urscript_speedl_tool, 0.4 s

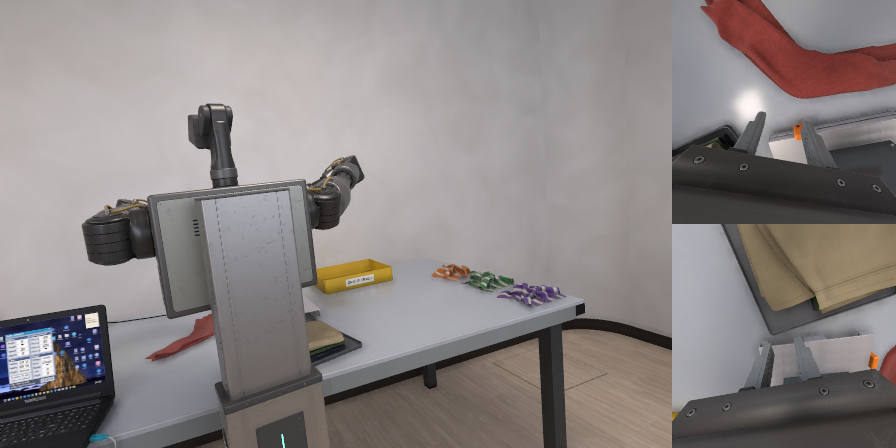R -168 353 1403, -1 100 0, -89 -1 -45, 30. L -526 409 1410, 0 100 0, 9 0 100, 50. Base. Camera 545, -1 12 99, 99 11 0

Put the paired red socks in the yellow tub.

speedl(in_tool([0.000, 0.000, 0.000, 0.00, 0.00, 0.00]), a=5) # right
rq_move(186) # right
speedl(in_tool([0.073, 0.036, 0.057, 0.00, 0.00, 0.06]), a=5) # left
rq_move(139) # left
set_base([0.000, 0.000, 0.000])
